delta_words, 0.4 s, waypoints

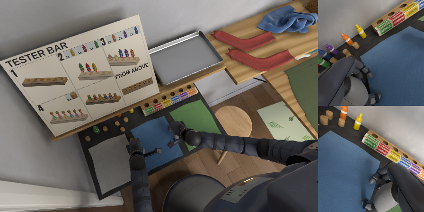R 69 1070 337, -13 99 -6, -42 0 91, 23, tips 15 20 124, 15 73 125, 6 44 74, -10 41 66, -22 39 59. L -98 1070 261, 13 99 6, 41 1 -91, 23, tips 16 -20 124, 15 -72 126, 6 -43 74, -10 -40 66, -21 -39 59. Base. Camera 1085, 0 90 43, 100 0 0

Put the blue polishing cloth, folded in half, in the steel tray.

R down 3 tipaway 0 close 17t500505500i500493500m500500500r500500500l500500499 L left 1 down 3 near 1 tipaway 0 close 17t500493500i500508499m500500499r500500500l500500500 B500500500
